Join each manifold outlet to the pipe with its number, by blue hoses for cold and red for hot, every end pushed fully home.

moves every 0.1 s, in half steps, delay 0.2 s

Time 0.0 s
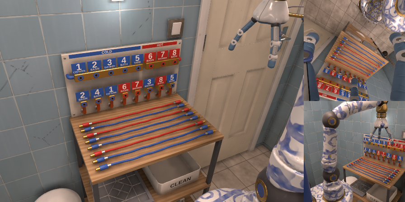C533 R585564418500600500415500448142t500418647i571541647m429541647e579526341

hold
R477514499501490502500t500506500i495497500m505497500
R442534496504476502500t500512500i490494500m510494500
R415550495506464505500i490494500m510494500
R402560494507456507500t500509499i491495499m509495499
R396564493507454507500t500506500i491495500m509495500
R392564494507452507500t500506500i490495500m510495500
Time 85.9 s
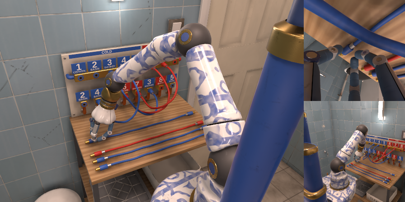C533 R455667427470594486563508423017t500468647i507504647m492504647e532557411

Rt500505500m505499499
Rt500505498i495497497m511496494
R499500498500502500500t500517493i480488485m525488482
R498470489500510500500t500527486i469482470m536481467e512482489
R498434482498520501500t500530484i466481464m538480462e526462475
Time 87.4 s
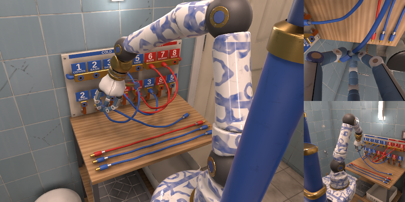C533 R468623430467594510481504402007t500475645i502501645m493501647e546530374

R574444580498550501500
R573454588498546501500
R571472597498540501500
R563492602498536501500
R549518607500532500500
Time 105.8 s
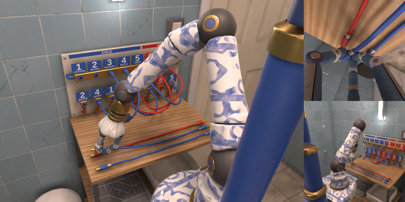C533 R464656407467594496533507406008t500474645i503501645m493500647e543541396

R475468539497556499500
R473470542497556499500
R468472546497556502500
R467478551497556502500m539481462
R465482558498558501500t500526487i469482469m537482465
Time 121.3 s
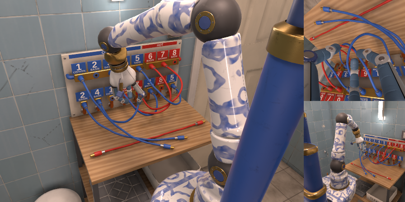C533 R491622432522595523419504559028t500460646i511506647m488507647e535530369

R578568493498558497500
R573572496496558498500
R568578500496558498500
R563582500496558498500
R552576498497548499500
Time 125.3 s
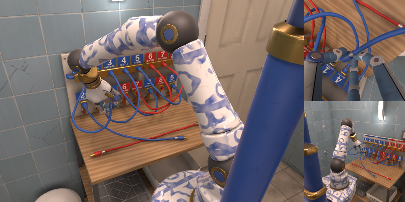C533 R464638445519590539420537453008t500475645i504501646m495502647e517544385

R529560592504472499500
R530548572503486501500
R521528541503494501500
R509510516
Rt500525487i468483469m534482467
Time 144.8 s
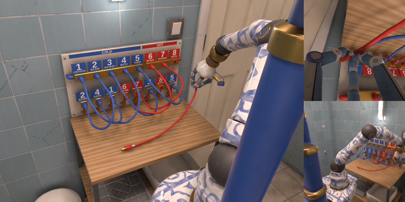C533 R553634495464589529409474467007t500475645i502501645m493501647e585553403

R409556487498466508500
R425558479497478507500
R441548477498488504500t500526487i469483469m537482465
R468526485t500520491i474486478m532485474
Ri475486479m531485475
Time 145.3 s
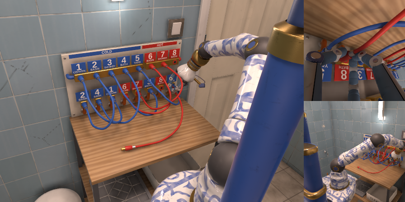C533 R528648493449586512428465440007t500475645i502501645m493501648e583565414

R500502500501500502500
hold
Ri474486478
R500498500502498499500t500524488i471484473m535483469
R493496507506490501500t500527486i468482468m538481464
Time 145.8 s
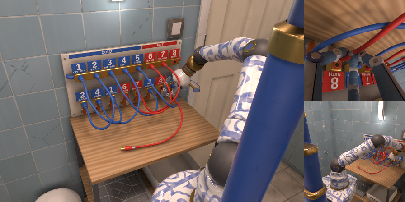C533 R527649493449585512428465440008t500474645i503501645m493501648e583565414

R487494516508482504500t500528485i467482466m539481462
R486496519505486504500
R490498514
R491498511
R495500513
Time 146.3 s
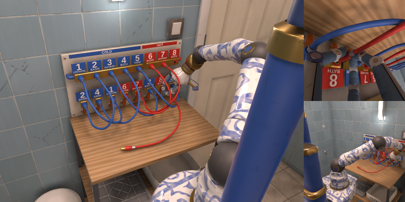C533 R524648496446584510435466432007t500475645i503501645m493501648e582569417

R496500515
R494500516
R491500518t500531482i464480460m541479455
R489500522t500535479i461478453m544477448
R488498528t500537475i459477446m545476441
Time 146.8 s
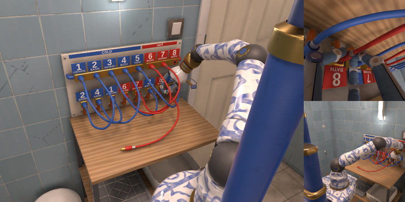C533 R523648499446584509435466432007t500475645i503501645m494502647e580572419

R486500529t500537476
R490500524m544475442
R489498520t500535477
R495498511
R498498501
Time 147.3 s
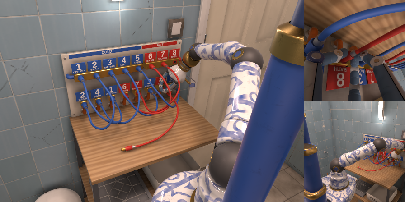C533 R522648501447584508435465433007t500478644i504504646m495504647e578574421

R502498496
R503498493
R501498494
Ri459476447
hold
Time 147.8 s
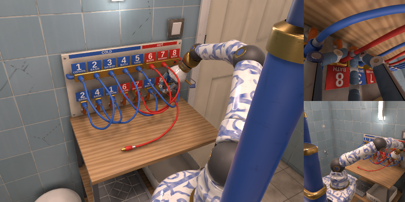C533 R522648500446584510435466432006t500477644i503502645m494502648e580572420

hold
Rt500501497i482489484m523488479
Rt500475499i509505501m495505499
Rt500475498m495505499
Rt500473498
Rt500494502i505504502
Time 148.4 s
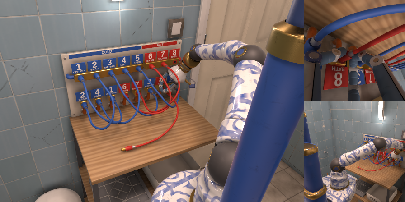C533 R522648500446584510435466432022t500460643i507503645m491504646e580572419

Rt500502504
Rt500505504
Rt500503502
Rt500500501
Rt500499501
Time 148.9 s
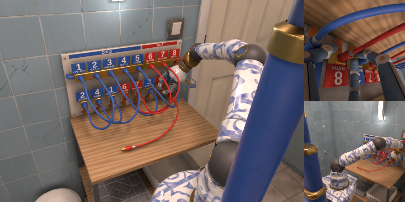C533 R522648500447584510435467432030t500458646i511507646m489506647e580571419

hold
Rt500500502
R507496500500498500500
R537474501501492497500
R571446505502486496500
R592430503504480495500
R595422498504476492500
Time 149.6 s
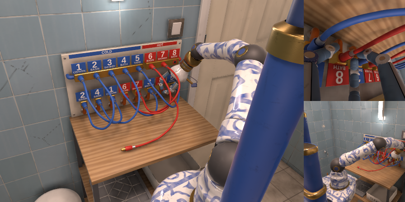C533 R527644500447585509437468429030t500458649i512509647m489507647e582571418

R589414485504472492500
R577406471506470491500
R548404450507470493500
R515408429507468493500
R476422415507468493500e506430438
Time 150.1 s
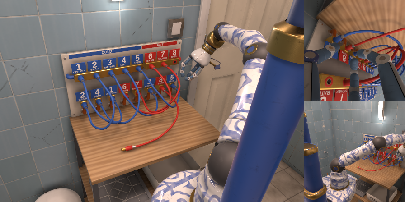C533 R550622496452588501454476415030t500458649i512507647m489507647e586564412

R446440406507468493500e497428432
R427458404507468493500e487430431
R418470406508468494500e480438436
R415480403508468494500e476444436
R418494401508470494500
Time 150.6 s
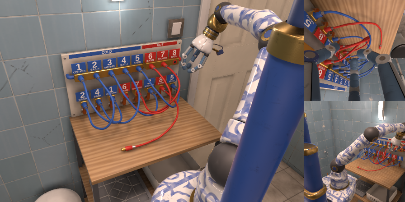C533 R540605473458591496479485403030t500458649i512507647m489507647e584546394

R423514398508468497500
R432534397508468497500e490468444
R441552403508470497500e520490465
R446566406511470498500e542512491
R447574415510468500500e547524512
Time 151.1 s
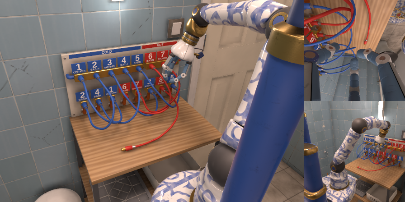C533 R520609446464593493506495400030t500458649i512507647m489507647e582536380

R444580422510468500500e525522522
R440586430510470500500e497514531
R440592437510470500500e475510539
R442600450511470502500
R444602461511472502500
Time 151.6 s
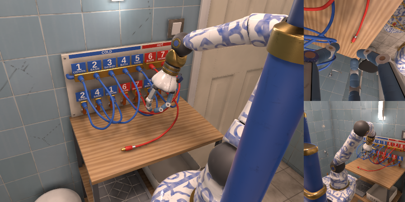C533 R505630425467594492534504406030t500458649i512507647m489507647e585540386

R451590471508476502500
R461574478507482503500
R479542490
hold
R501500502
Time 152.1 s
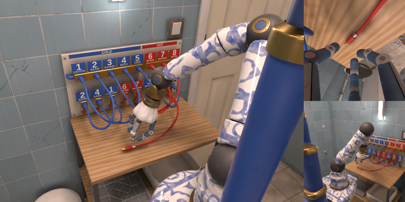C533 R492654416467594491554511416030t500458649i512507647m489507647e573545400

hold
hold
hold
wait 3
R499520503500498500500t500510498i495497500m504498500
R498542504
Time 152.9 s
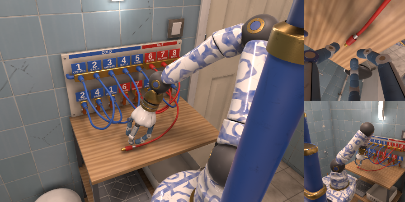C533 R492654416467594492553511416030t500458649i512507647m489507647e573545399

R496552505502498499500t500510498m504497500
R498550504t500507500i495497500m505497500
R498540504t500506500i496497500
R499528503500500500500t500505500m504498500
R501512502t500506500
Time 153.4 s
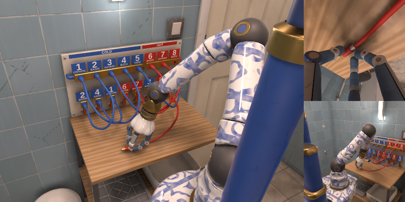C533 R491666417467594492555512417014t500471647i507504648m493503647e567550407

Rt500507497i494497496m511496494
Rt500519492i481489485m525488482
Rt500529484i469482470m536481466
Rt500531483i466480465m538480462
R501498502500502500500
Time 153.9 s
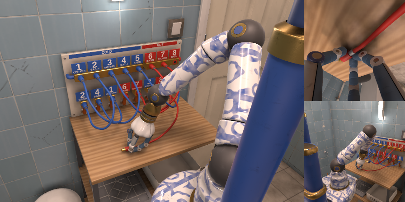C533 R491668417467594492555512417008t500475646i503502645m493502647e567551407

R507468500499508498500i467481466
R516430499499518498500t500527486i469482470m536482467
R533404506497536499500t500522489i474485477m531485474
R547396519496552501500t500525487i471483473m534483470
R560396534494560499500t500528485i469482468m537482465
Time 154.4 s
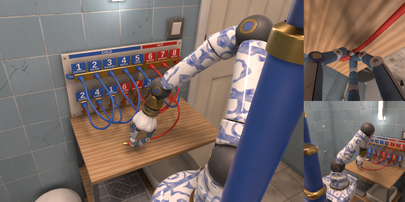C533 R495655418467594496542511410007t500475646i502502645m493501647e573543397

R568402546493562500500t500530484i467481466m538481463e527456394
R573412557494560502500
R576418565494556502500
R575422575494554502500
R573428581494552502500
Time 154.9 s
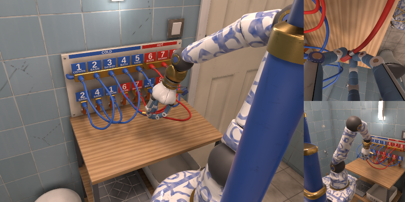C533 R513630432468594510488507401007t500476646i502502645m493502647e580532371

R568434589497550502500
R564440597498548501500
R557448609498544501500
R553458616498542501500
R547474623498536501500
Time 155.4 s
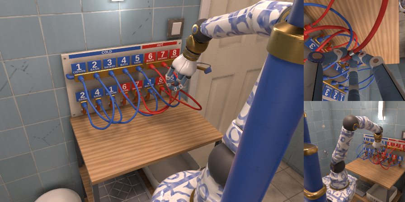C533 R532612460473594521443502418007t500476646i502502645m493502647e579533372

R541488627499534503500
R532508628501528502500
R520524622501524502500
R507536602503516501500
R496538573502508499500
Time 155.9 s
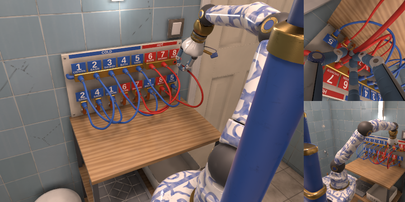C533 R541613493477594525424499435007t500476646i502502645m493502647e580546397

R496524537
R497510514
Rt500527486i470482470m536482467
Rt500521490i475485478m531485475
R498498501503500501500t500524488i472483474m533483471
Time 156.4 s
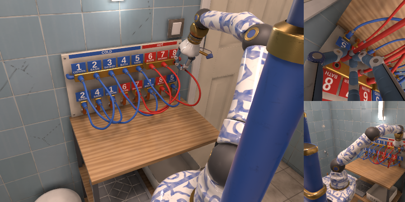C533 R541617500479594526423500437007t500476646i502502645m493502647e578553406

R491494508503496501500t500528485i469481468m537481465
R485492517504494502500t500529484i468481467m538481464
R485496517
R490500514
R493500512
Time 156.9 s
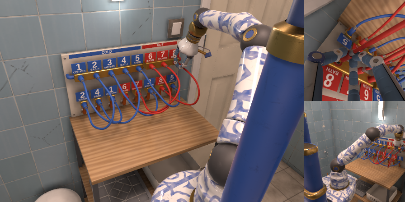C533 R538616503477593527424500435007t500476646i502502645m493502647e577554408

R495500513
R493500515
R492500517
R490500521t500532481i465479460m540479457
R490502524t500535478i462478454m543478451
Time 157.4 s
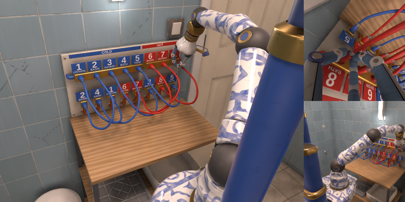C533 R536616506477594527424500435007t500476645i502502645m493502647e574557411

R488500528t500538474i459476446m544476443
R484500533503498501500m543476444
R486502526i459475446m543475444
Rt500535476
R494502509
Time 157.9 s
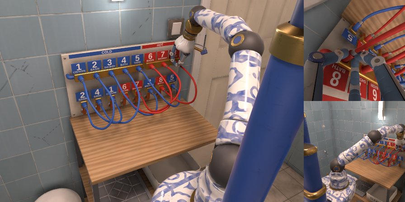C533 R536616509477594526424500435007t500479644i505505646m496505647e571561415

R497502499
R499502496
R501500494
R501500494
hold
